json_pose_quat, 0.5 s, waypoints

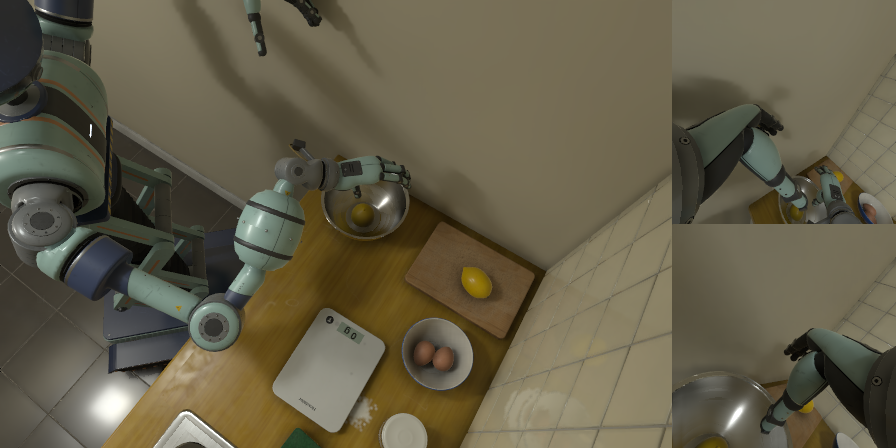R 700 -183 188, 49 -4 -87, 87 -2 49, 96, tips 15 -11 123, 21 104 125, 4 103 126, -12 103 123. L 549 4 455, 38 -68 -63, -90 -43 -7, 96, tips 15 12 123, 21 -106 124, 4 -106 125, -13 -107 122. Camera 506 -653 1026, 9 42 -90, 98 -19 0
{"right": {"position": [0.700, -0.183, 0.188], "rotation": [0.189, 0.694, 0.673, 0.169], "gripper": 0.096, "thumb": [0.015, -0.011, 0.123], "index": [0.021, 0.104, 0.125], "middle": [0.004, 0.103, 0.126], "ring": [-0.012, 0.103, 0.123]}, "left": {"position": [0.549, 0.004, 0.455], "rotation": [0.201, 0.758, -0.492, 0.378], "gripper": 0.096, "thumb": [0.015, 0.012, 0.123], "index": [0.021, -0.106, 0.124], "middle": [0.004, -0.106, 0.125], "ring": [-0.013, -0.107, 0.122]}}

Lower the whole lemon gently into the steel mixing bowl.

{"right": {"position": [0.767, -0.258, 0.205], "rotation": [0.303, 0.618, 0.723, 0.064], "thumb": [0.015, -0.012, 0.123], "index": [0.021, 0.106, 0.125], "middle": [0.004, 0.105, 0.126], "ring": [-0.013, 0.107, 0.121]}}
